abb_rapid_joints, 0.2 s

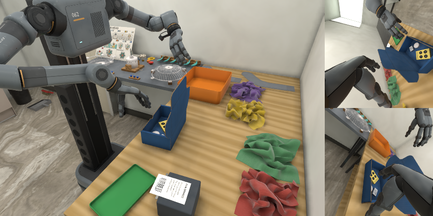R joints 19 75 -54 138 41 -40 3, 423 -133 162, 18 -7 -98, 40 92 1, 96, tips 16 -13 122, 29 106 123, 6 107 125, -18 107 121. L joints 17 64 -26 135 50 -47 -29, 545 138 314, 64 3 -77, -18 98 -11, 93, tips 16 8 123, 29 -101 125, 6 -102 125, -17 -101 122. Torso joints 771. Base. Camera 894 -688 639, -42 72 -55, 88 48 -4
T_ROB_R: MoveAbsJ [18.5,74.9,-53.9,137.6,40.7,-40.5,2.8], vmax, fine, tool0;
T_ROB_R: g_MoveTo 96.0;
T_ROB_R: Set_thumb [16.4,-12.7,121.8];
T_ROB_R: Set_index [29.1,106.4,123.3];
T_ROB_R: Set_middle [5.6,106.9,124.7];
T_ROB_R: Set_ring [-18.0,107.1,121.0];
T_ROB_L: MoveAbsJ [17.0,63.6,-26.4,134.7,49.8,-46.6,-28.8], vmax, fine, tool0;
T_ROB_L: g_MoveTo 93.1;
T_ROB_L: Set_thumb [16.3,8.0,123.3];
T_ROB_L: Set_index [28.6,-101.3,124.7];
T_ROB_L: Set_middle [5.6,-101.9,124.7];
T_ROB_L: Set_ring [-17.5,-101.4,121.5];
Set_torso [770.6];
Set_base [0.0,0.0,0.0];

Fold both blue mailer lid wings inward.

T_ROB_R: MoveAbsJ [18.5,74.8,-54.0,137.4,40.5,-40.4,2.8], vmax, fine, tool0;
T_ROB_R: Set_thumb [16.5,-12.8,121.8];
T_ROB_R: Set_index [29.3,106.3,123.4];
T_ROB_R: Set_middle [5.6,106.7,124.8];
T_ROB_R: Set_ring [-18.0,106.6,120.8];
T_ROB_L: MoveAbsJ [16.4,62.9,-24.8,133.9,61.7,-51.3,-43.8], vmax, fine, tool0;
T_ROB_L: g_MoveTo 92.8;
T_ROB_L: Set_thumb [16.4,7.7,123.6];
T_ROB_L: Set_index [28.9,-101.3,124.7];
T_ROB_L: Set_middle [5.6,-102.0,124.7];
T_ROB_L: Set_ring [-17.9,-101.5,121.5];
Set_torso [771.8];
Set_base [-0.2,0.0,0.0];
